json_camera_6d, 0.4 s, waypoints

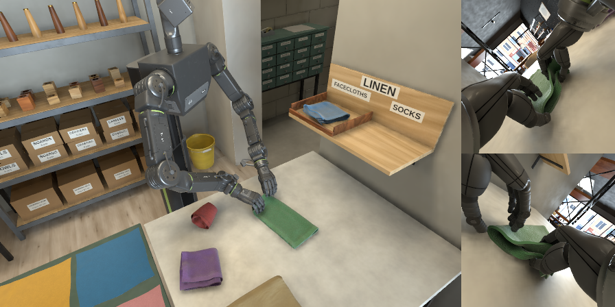R 125 234 1189, 47 78 42, 77 -13 -62, 3, tips 13 33 104, 18 49 105, 4 49 105, -11 45 103, -24 46 92. L 158 177 1242, 15 97 22, -22 -18 96, 33, tips 13 -18 104, 18 -63 105, 3 -64 105, -11 -65 102, -23 -66 92. Base. Camera 907, -8 -81 -58
{"right": {"position": [0.125, 0.234, 1.189], "rotation": [0.429, -0.616, 0.661, 0.771, -0.131, -0.623], "gripper": 0.003, "thumb": [0.013, 0.033, 0.104], "index": [0.018, 0.049, 0.105], "middle": [0.004, 0.049, 0.105], "ring": [-0.011, 0.045, 0.103], "little": [-0.024, 0.046, 0.092]}, "left": {"position": [0.158, 0.177, 1.242], "rotation": [-0.964, 0.189, -0.187, -0.222, -0.181, 0.958], "gripper": 0.033, "thumb": [0.013, -0.018, 0.104], "index": [0.018, -0.063, 0.105], "middle": [0.003, -0.064, 0.105], "ring": [-0.011, -0.065, 0.102], "little": [-0.023, -0.066, 0.092]}, "base": [0.000, 0.000, 0.000]}

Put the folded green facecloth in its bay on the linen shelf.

{"right": {"position": [0.125, 0.235, 1.190], "rotation": [0.429, -0.618, 0.659, 0.772, -0.128, -0.622], "gripper": 0.000, "thumb": [0.014, 0.042, 0.100], "index": [0.018, 0.045, 0.103], "middle": [0.004, 0.045, 0.104], "ring": [-0.011, 0.044, 0.102], "little": [-0.024, 0.046, 0.092]}, "left": {"position": [0.186, 0.198, 1.215], "rotation": [-0.964, 0.190, -0.187, -0.220, -0.175, 0.960], "gripper": 0.036, "thumb": [0.013, -0.015, 0.104], "index": [0.018, -0.064, 0.105], "middle": [0.003, -0.063, 0.105], "ring": [-0.011, -0.065, 0.102], "little": [-0.023, -0.066, 0.092]}, "base": [0.000, 0.000, 0.000]}
